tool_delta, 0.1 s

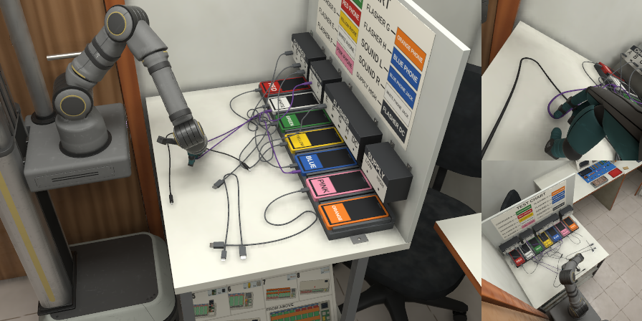R -144 947 1118, -16 99 7, 35 -1 94, 12, tips 14 22 90, 18 57 107, 6 37 62. Base. Camera 1760, -1 65 76, 100 1 0

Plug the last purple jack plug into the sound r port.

R499481502501500500488t501500500i500493499m500500499 B500500500
